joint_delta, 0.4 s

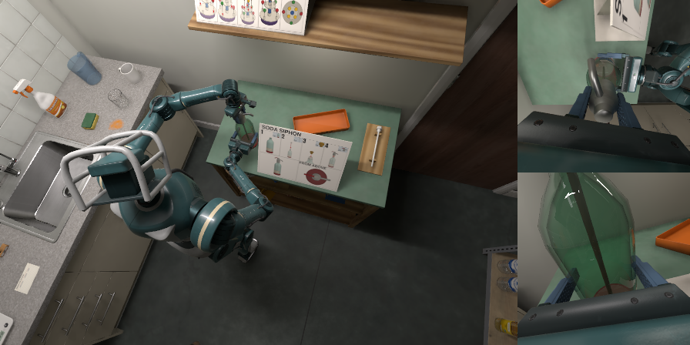R joints 29 11 -72 80 -53 -56 -86, 545 19 96, 98 13 -17, 13 -99 -1, 94. L joints 85 9 -79 67 -99 97 -35, 536 17 265, 0 0 -100, -100 5 0, 43. Torso joints 484. Base. Camera 56 -509 1331, 24 27 -93, 48 -87 -13

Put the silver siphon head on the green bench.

R500500501499502500500486 L530495514492518528500489 B500500500
